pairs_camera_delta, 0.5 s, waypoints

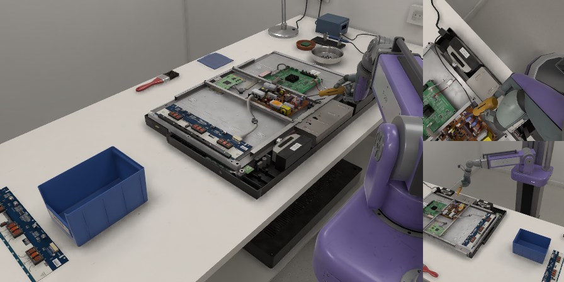R 428 -168 1279, -60 5 80, 52 78 34, 2, tips 16 31 121, 16 64 122, 7 32 70, -8 29 65, -17 31 57. Camera 1596, -2 -80 -59

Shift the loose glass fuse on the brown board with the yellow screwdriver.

position x=+0 y=+3 z=+2 grip=-2 thumb thumb_x=+3 thumb_y=+31 thumb_z=-16 index index_x=+6 index_y=-34 index_z=-14 middle middle_x=+0 middle_y=+0 middle_z=+0 ring ring_x=+0 ring_y=+0 ring_z=-2 little little_x=+1 little_y=+0 little_z=+1
